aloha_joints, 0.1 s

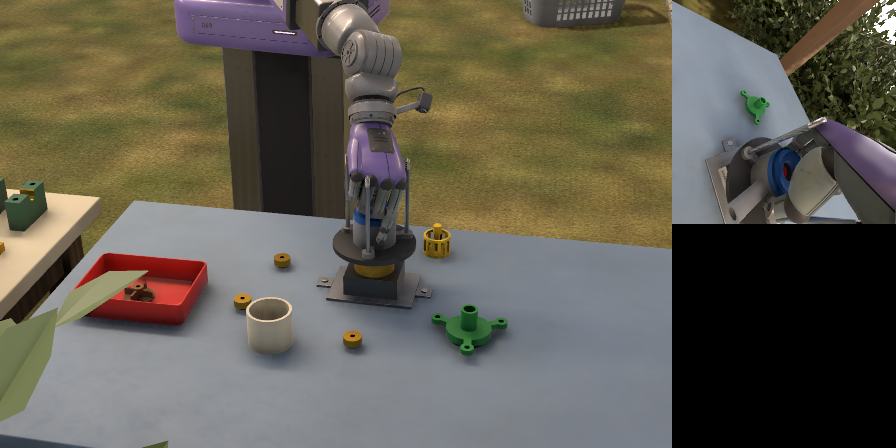R joints -42 80 75 -20 -46 14, 562 407 906, 11 -17 -98, 83 56 -1, 31, tips 12 9 123, 16 78 123, 7 32 70, -8 28 64, -17 31 56. Torso joints 702. Base. Camera 1735 777 1561, -83 -30 -47, -33 94 -2
[-0.733, 1.398, 0.075, -0.348, -0.804, 0.239, 0.33, 0.012, 0.009, 0.123, 0.016, 0.078, 0.123, 0.007, 0.032, 0.070, -0.008, 0.028, 0.064, -0.017, 0.031, 0.056, 0.702, 0.000, 0.000, 0.000]

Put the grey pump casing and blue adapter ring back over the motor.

[-0.733, 1.399, 0.075, -0.350, -0.808, 0.238, 0.33, 0.013, 0.010, 0.123, 0.015, 0.078, 0.123, 0.007, 0.032, 0.070, -0.008, 0.028, 0.064, -0.017, 0.031, 0.057, 0.702, 0.000, 0.000, 0.000]
